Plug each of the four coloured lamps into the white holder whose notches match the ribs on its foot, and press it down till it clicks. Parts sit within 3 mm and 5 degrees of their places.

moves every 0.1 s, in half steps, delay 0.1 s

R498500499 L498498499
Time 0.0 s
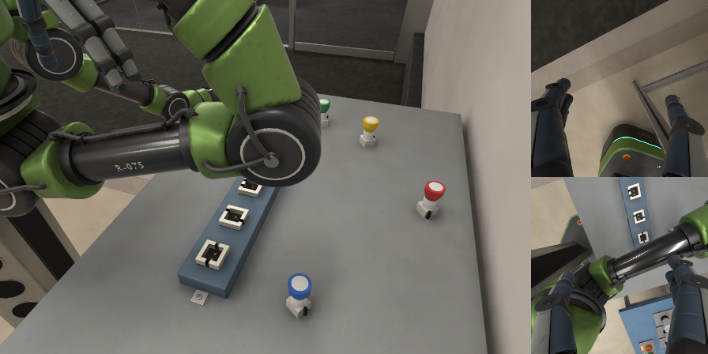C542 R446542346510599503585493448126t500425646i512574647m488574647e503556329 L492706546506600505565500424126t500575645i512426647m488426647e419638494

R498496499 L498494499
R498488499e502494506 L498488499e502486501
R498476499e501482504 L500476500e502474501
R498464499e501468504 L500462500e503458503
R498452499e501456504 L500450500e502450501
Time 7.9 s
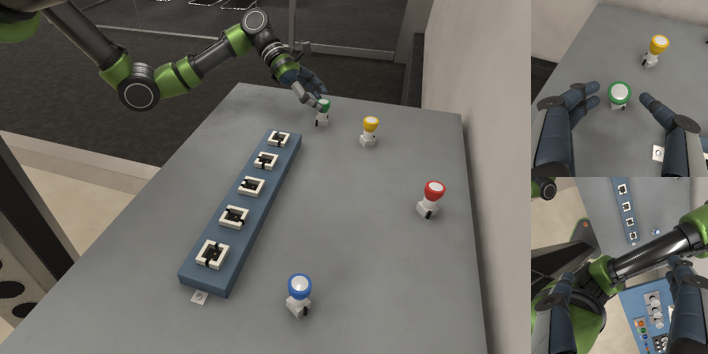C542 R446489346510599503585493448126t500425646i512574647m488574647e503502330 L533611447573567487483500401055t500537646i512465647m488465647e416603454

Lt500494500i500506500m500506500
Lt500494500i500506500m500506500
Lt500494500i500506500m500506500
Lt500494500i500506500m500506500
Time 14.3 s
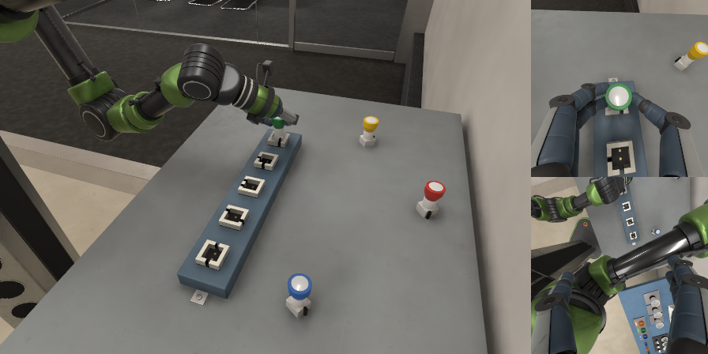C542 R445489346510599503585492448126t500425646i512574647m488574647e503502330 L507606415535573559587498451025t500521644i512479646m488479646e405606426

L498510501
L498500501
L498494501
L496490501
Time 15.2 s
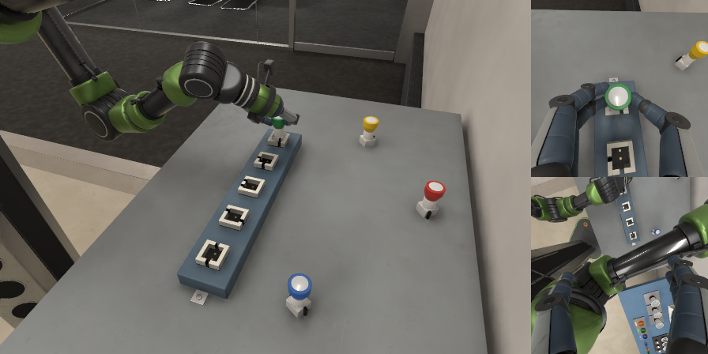C542 R446489346510599503585493448126t500425646i512574647m488574647e503502330 L507606415534573559587499451025t500521644i512478646m488479646e405606426

L498496501t500499500i500501500m500501500
L498498501t500501500i500499500m500499500
L498498501t500502500i500498500m500498500
Lt500503500i500497500m500497500
L496500501t500508500i500492499m500493499
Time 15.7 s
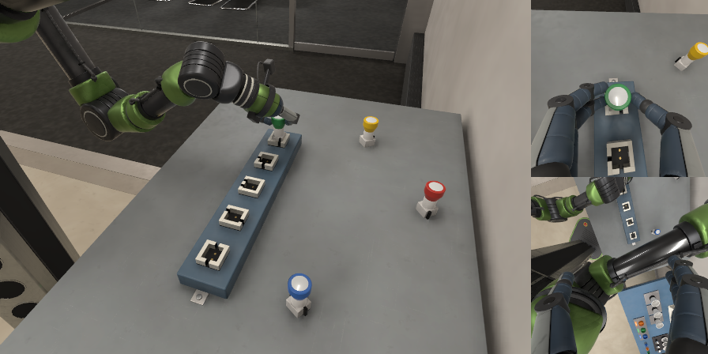C542 R446489346510599503585493448126t500425646i512574647m488574647e503502330 L507605415534573559587498451029t500523644i512476647m488476647e405606426

L494492495t500518501i500484500m500482499
L493480490t500518501i500483500m500482500
L499456484500506500500t500513501
L513438482500514500500m500495500
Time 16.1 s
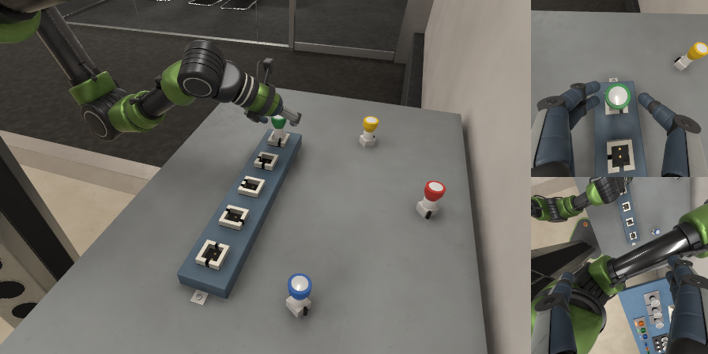C542 R446489346510599503585493448126t500425646i512574647m488574647e503502330 L506604414534573559587499451059t500538645i512462647m488461646e405606426

L540438493502532499500t500503500
L562448507502548499500
L573468523502560499500i500499500
L575478530501564498500
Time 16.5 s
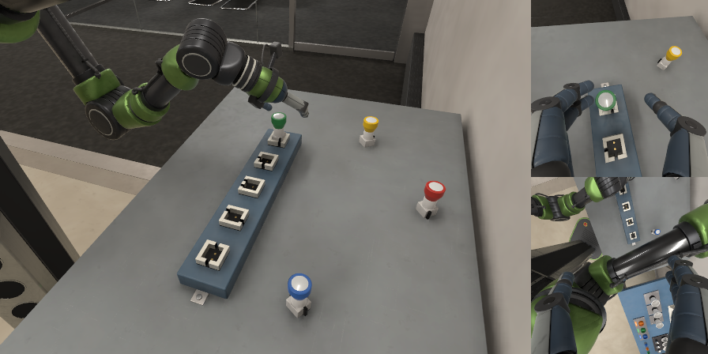C542 R446489346510599503585493448126t500425646i512574647m488574647e503502330 L512595412542573554579500439071t500545646i512457647m488456647e410604425

L572488533501566498500
L570494534499568498500
L568498534499568498500
L568500532499568498500
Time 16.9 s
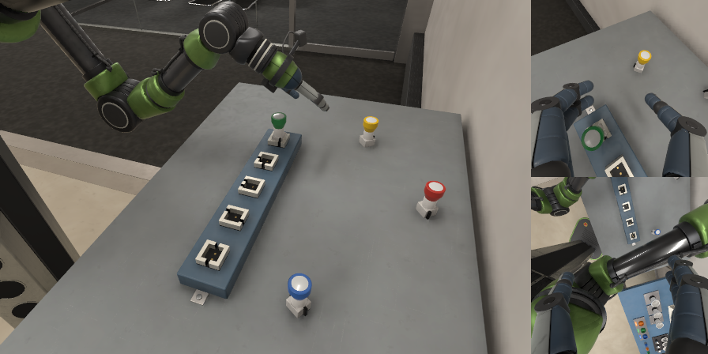C542 R446489346510599503585493448126t500425646i512574647m488574647e503502330 L523593416557572539556500417072t500545646i512456647m488456647e415603431

L568502532499568496500
L568506532499568498500
L572508533499568496500
L573514531499568496500
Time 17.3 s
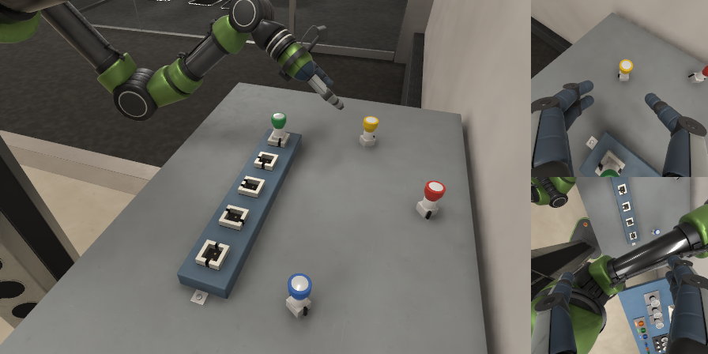C542 R446489346510599503585493448126t500425646i512574647m488574647e503502330 L537594422569572511516500401072t500545646i512456647m488456647e422599439

L570526528499562496500
L562536522499556498500
L545538512499542498500
L528532504499530498500
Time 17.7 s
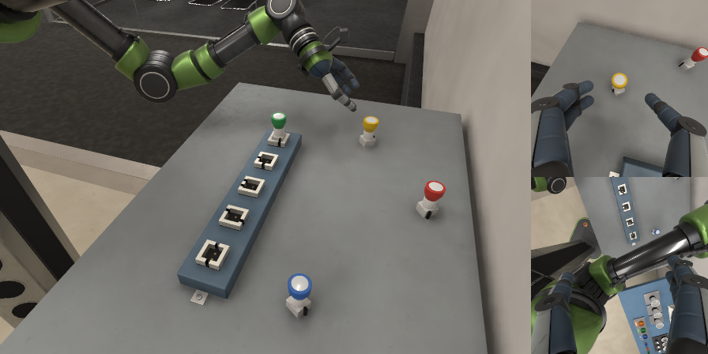C542 R446489346510599503585493448126t500425646i512574647m488574647e503502330 L549598425569571486480501402072t500545646i512456647m488456647e434591447

L511520501
hold
L498502501500502500500
hold
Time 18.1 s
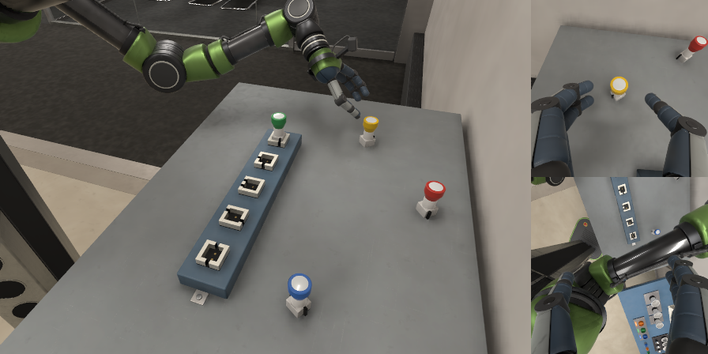C542 R446489346510599503585493448126t500425646i512574647m488574647e503502329 L553603426567570477467500406072t500545646i512456647m488456647e438587449

hold
hold
L500504500t500495500i500505500m500505500
L506512498
L515524494499500502500t500495500i500505500m500505500
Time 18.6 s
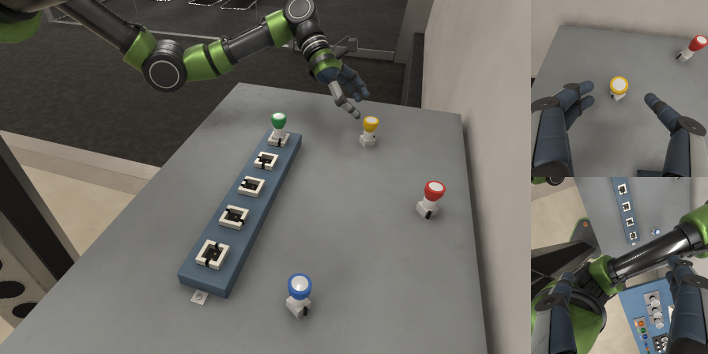C542 R446489346510599503585493448126t500425646i512574647m488574647e503502330 L553603426567570477467500406067t500543646i512458647m488458646e438587449

L524536491t500495500i500505500m500505500
L530544489t500495500i500505500m500505500
L530548489t500495500i500505500m500505500
L526538490t500495500i500505500m500505500
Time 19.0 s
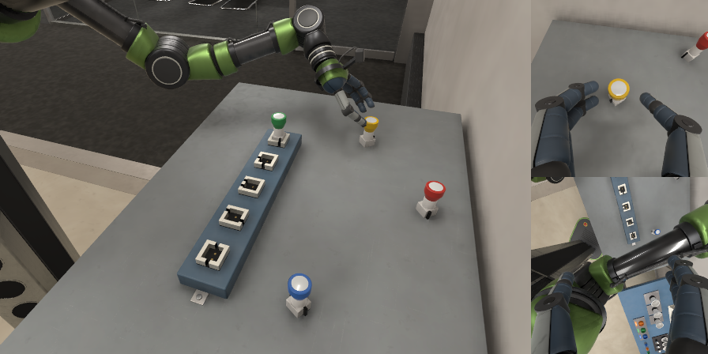C542 R446489346510599503585493448126t500425646i512574647m488574647e503502330 L558609424566571476467499406056t500537646i512464647m488464647e441584448

L517528495t500495500i500505500m500505500
Lt500495500i500505500m500505500
L502504499t500495500i500505500m500505500
Lt500495500i500506500m500505500
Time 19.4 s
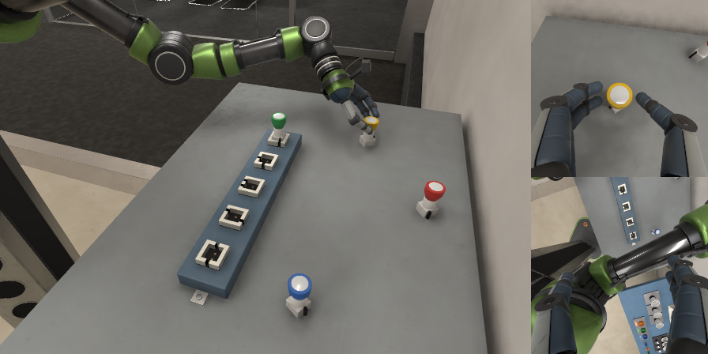C542 R446489346510599503585493448126t500425646i512574647m488574647e503502330 L561614423566571476467499406046t500532646i512469647m488469647e443581448

Lt500495500i500506500m500505500
Lt500495500i500506500m500505500
Lt500495500i500506500m500505500
Lt500495500i500506500m500505500
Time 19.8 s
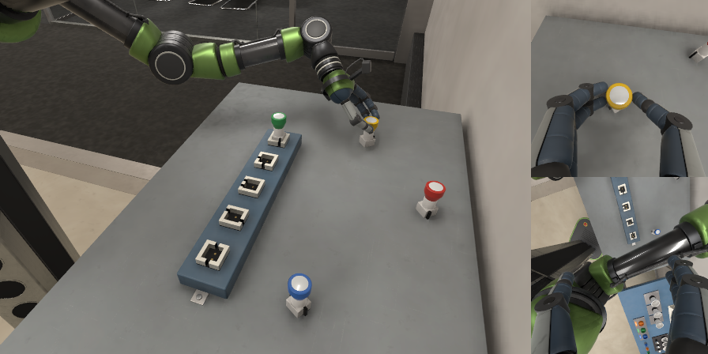C542 R446489346510599503585493448126t500425646i512574647m488574647e503502330 L561614423566571476467500406032t500525646i512476647m488475647e443581448

Lt500499500i500501500m500505500
Lt500494498i500505498m500504499
Lt500481493i500515495m500513496
Lt500470486i500523491m500521492
Lt500468484i500526489m500524490
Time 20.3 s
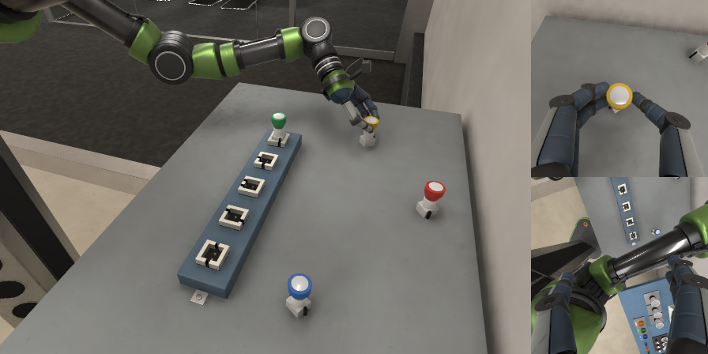C542 R446489346510599503585493448126t500425646i512574647m488574647e503502330 L561614423566571476467500406028t500524646i512478647m488478647e443581448

Li500527489m500525490
Lt500471485m500526489
L498494501500498500500
L498490501500492500500t500471486
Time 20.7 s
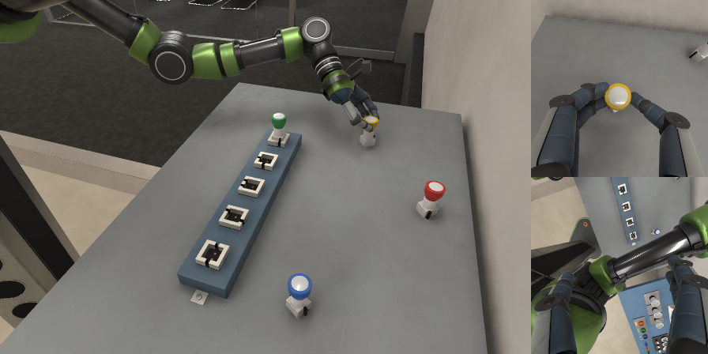C542 R446489346510599503585493448126t500425646i512574647m488574647e503502330 L561614423566571476467500406025t500520644i512478647m488478647e443581448

L498486499500480500500
L497484497500464500500
L496484495502448499500
L496488495502436499500
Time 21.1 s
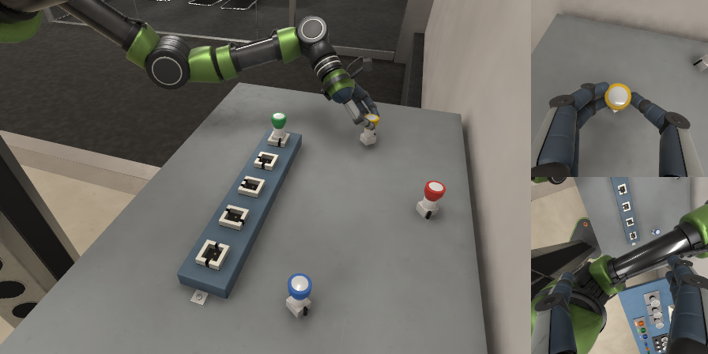C542 R446489346510599503585493448126t500425646i512574647m488574647e503502330 L561612423568571485479500402025t500520644i512478647m488478647e441584446

L498492492501430502500
L498496494500426500500
L500496494500426500500
L500496494500426500500
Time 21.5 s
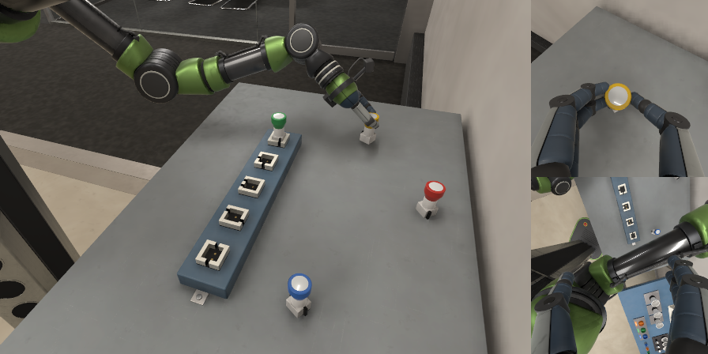C542 R446489346510599503585493448126t500425646i512574647m488574647e503502330 L561612422568573513519500402025t500520644i512478647m488478647e436589440

L500498494500428500500
L500502494500432500500
L500506494500444500500
L501510496500460500500
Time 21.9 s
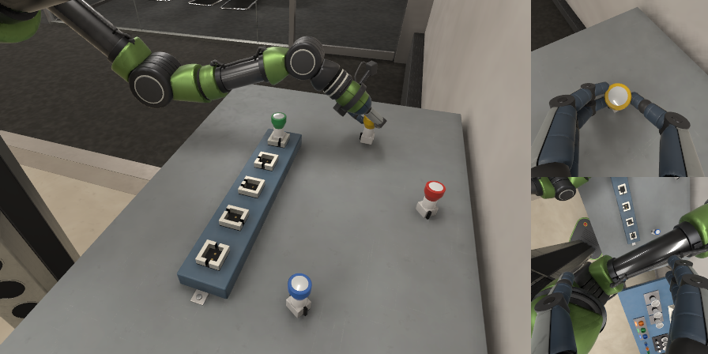C542 R446489346510599503585493448126t500425646i512574647m488574647e503502330 L562612422556573538556501417025t500520644i512478647m488478647e436588432

L499508498500474500500
hold
hold
hold
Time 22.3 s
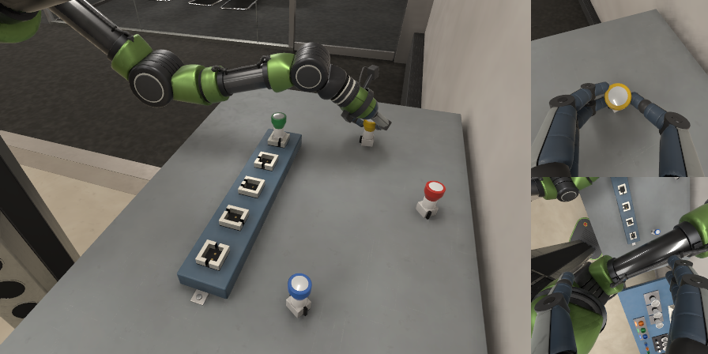C542 R446489346510599503585493448126t500425646i512574647m488574647e503502330 L562614422550573546567501426025t500520644i512478647m488478647e438585428

hold
Lt500478491i500522492m500520492
L498500501t500492498i500508498m500507498
Lt500501500i500499500m500499500
Lt500502500i500498500m500498500
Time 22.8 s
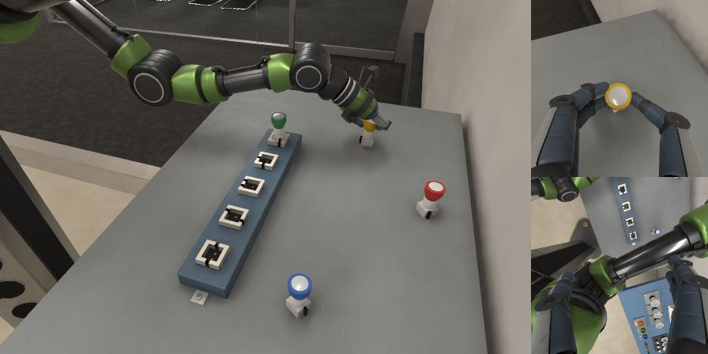C542 R446489346510599503585493448126t500425646i512574647m488574647e503502330 L562614422550573546568501426027t500522645i512478647m488478647e439585428

Lt500502500i500497500m500497500
L496498501t500503500i500496500m500496500
Lt500507500i500494500m500494500
Lt500505501i500496500m500496500
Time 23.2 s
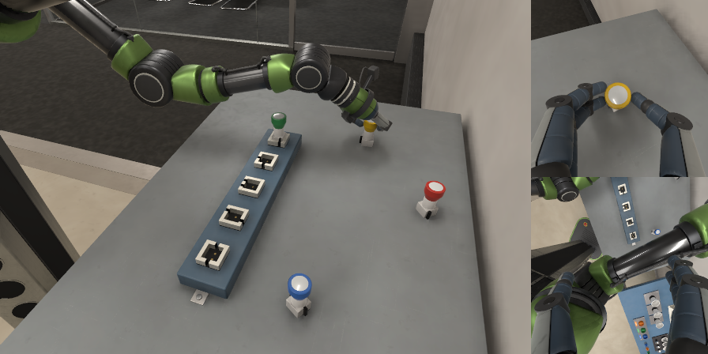C542 R446489346510599503585493448126t500425646i512574647m488574647e503502330 L562614422550573546568501426034t500525645i512474647m488474647e439585428

Lt500504501
hold
Lt500501500
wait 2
L493490496t500508500i500492500m500492500
L485480492500502500500t500515500i500486500m500485500
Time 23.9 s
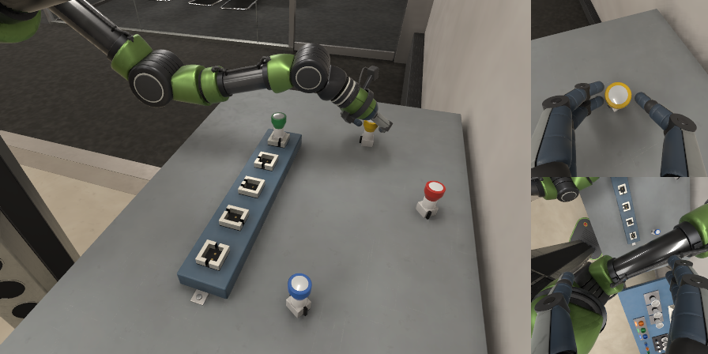C542 R446489346510599503585493448126t500425646i512574647m488574647e503502330 L562614422550573546568501426043t500531646i512470647m488470647e438585428

L478468488500512500500t500513500
L474462489500524500500
L474464495501540498500
L478468502501552498500
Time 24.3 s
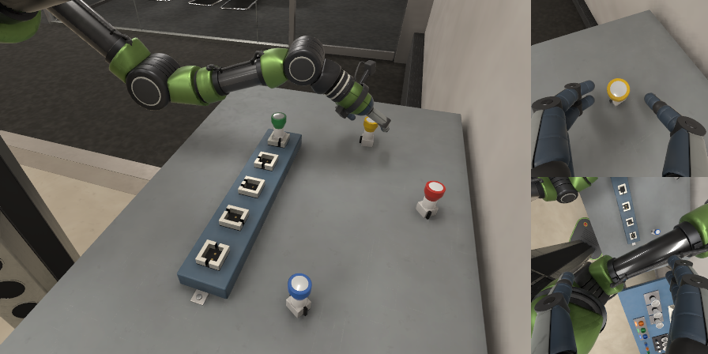C542 R446489346510599503585493448126t500425646i512574647m488574647e503502330 L559610420552573544563501423070t500544646i512458647m488457647e436587429

L481476507501562498500
L484478511499566498500
L485482515499568498500
L486484517499568498500
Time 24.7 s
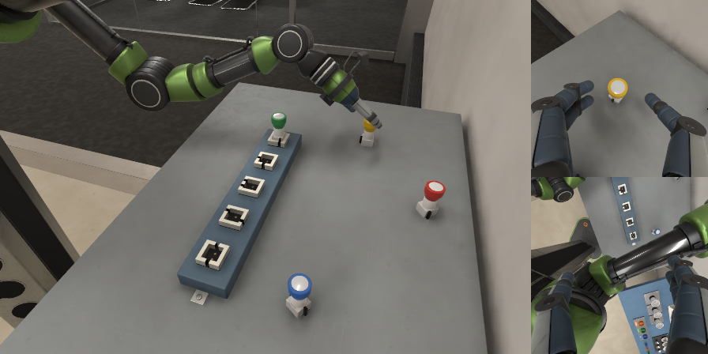C542 R446489346510599503585493448126t500425646i512574647m488574647e503502330 L557606420564572526536501407071t500545646i512457647m488456647e433591434

L487486520499568498500
L490488522498568499500
L491490526498568499500
L491492528498566499500
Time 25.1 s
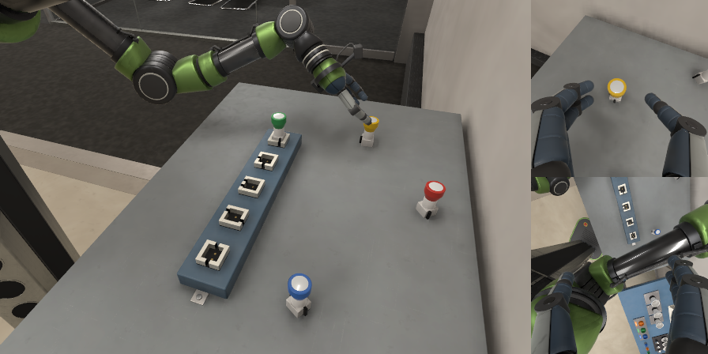C542 R446489346510599503585493448126t500425646i512574647m488574647e503502330 L555604422570572496493501400071t500545646i512457647m488456647e434591442

L494494529498562499500
L493494527498556499500
L494494523498544499500
L494496516498530501500
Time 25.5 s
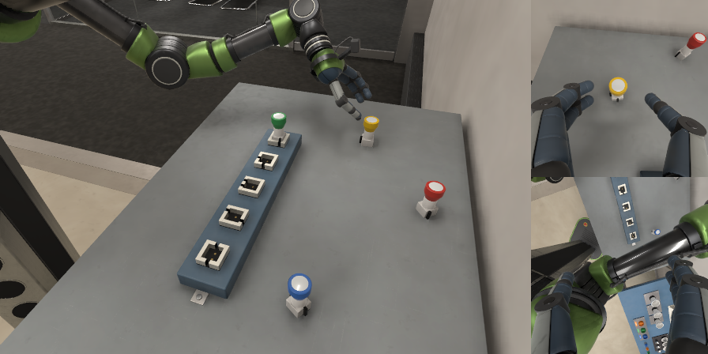C542 R446489346510599503585493448126t500425646i512574647m488574647e503502330 L554603426566571474463500407071t500545646i512457647m488456647e440585449

L495496510500516500500
L497498505500508500500
hold
hold
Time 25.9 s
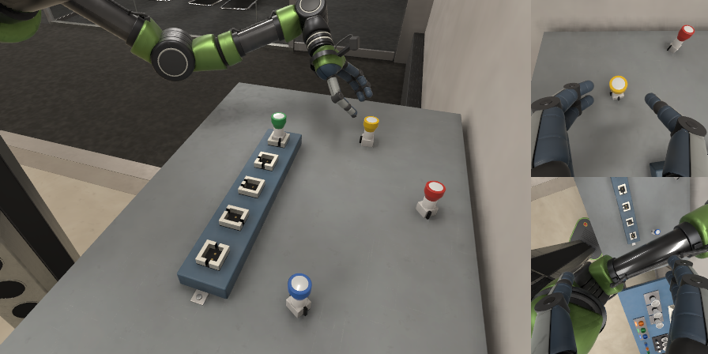C542 R446489346510599503585493448126t500425646i512574647m488574647e503502329 L554603427562570465451500413071t500545646i512457647m488456647e443581452

L496498501
hold
L498500501t500495500i500505500m500505500
L504506499
L511518495t500495500m500505500
L520530490t500495500i500505500m500505500
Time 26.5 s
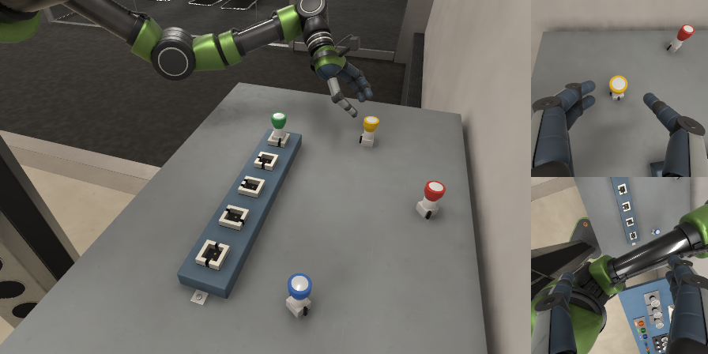C542 R446489346510599503585493448126t500425646i512574647m488574647e503502329 L554603427562570465451500413065t500542646i512460647m488459647e444581452

L527540486t500495500i500505500m500505500
L530544483t500495500i500505500m500505500
L527542484502498501500t500495500i500506500m500505500
L519532488t500495500i500506500m500505500
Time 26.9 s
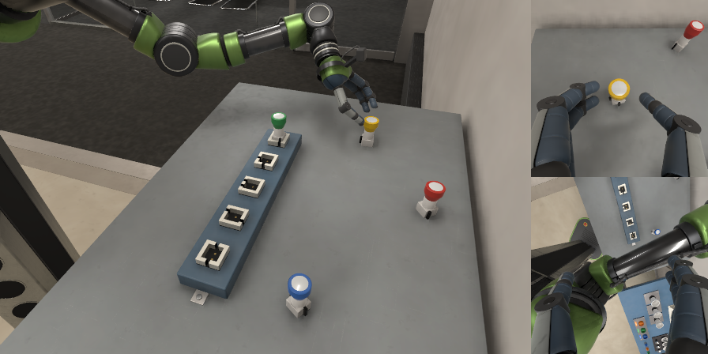C542 R446489346510599503585493448126t500425646i512574647m488574647e503502329 L558609425562570465450500413054t500536646i512465647m488464647e447577451

L510520493t500495500i500506500m500506500
L503508497500500500500t500495500i500506500m500506500
L498502501t500495500i500506500m500506500
Lt500495500i500506500m500506500
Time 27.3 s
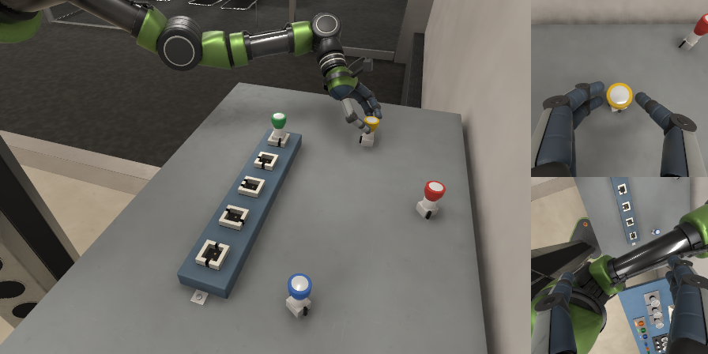C542 R446489346510599503585493448126t500425646i512574647m488574647e503502329 L561614423561571466451500413042t500530646i512472647m488471647e449574450

Lt500495500i500507500m500506500
Lt500495500i500507500m500506500
Lt500497500i500503500m500506500
Lt500500499i500501499m500506500
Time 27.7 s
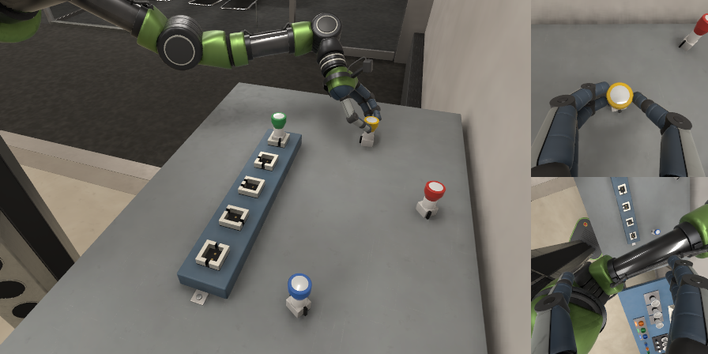C542 R446489346510599503585493448126t500425646i512574647m488574647e503502330 L561614423561571466451500413030t500525646i512478648m488478647e449574451

Lt500493497i500508497m500505498
Lt500480493i500517494m500513495
Lt500469486i500525490m500521490
Lt500467484i500527488m500524489
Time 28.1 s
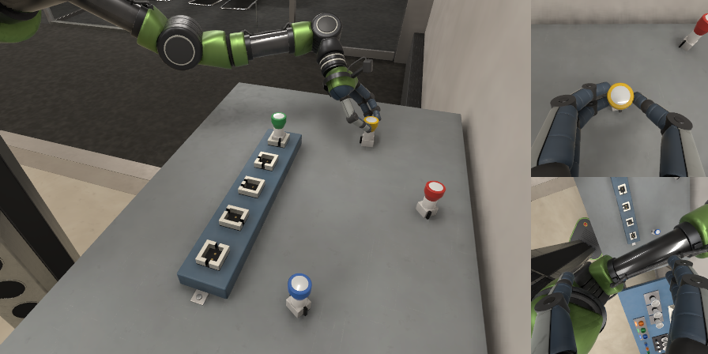C542 R446489346510599503585493448126t500425646i512574647m488574647e503502329 L561614423561571466451500413027t500524645i512480647m488480647e449574451

hold
Lt500470485
L496496501m500525489
L496486501499498498500t500470486
L494472500500496500500
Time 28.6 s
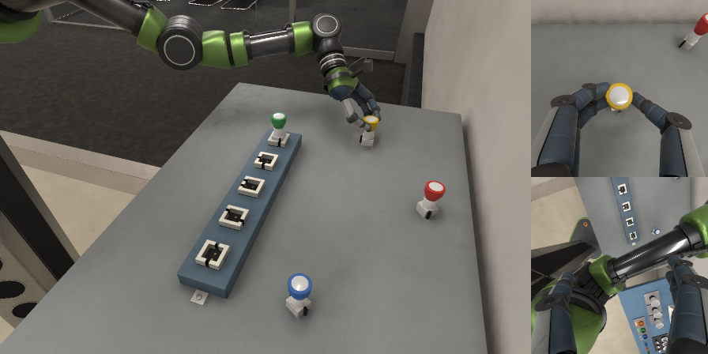C542 R446489346510599503585493448126t500425646i512574647m488574647e503502329 L561614423561571466451500413025t500522644i512479647m488480646e449574451

L483454492500486500500
L468442484500476500500
L442440473500462500500
L420444463500450500500
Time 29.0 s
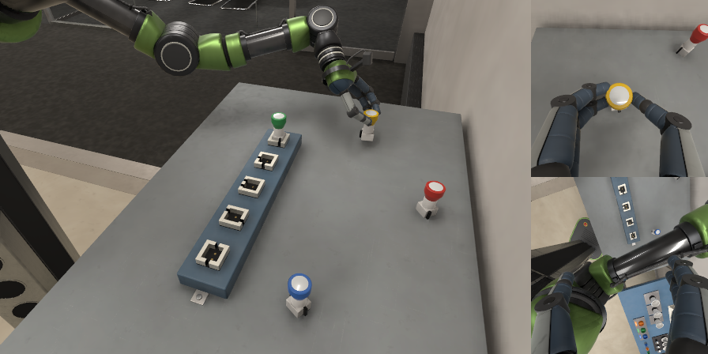C542 R446489346510599503585493448126t500425646i512574647m488574647e503502329 L560610423563571468455500411025t500522644i512479647m488480646e446578449

L404456455500440500500
L396464451500434500500
L394472450500430500500
L396478451498430501500
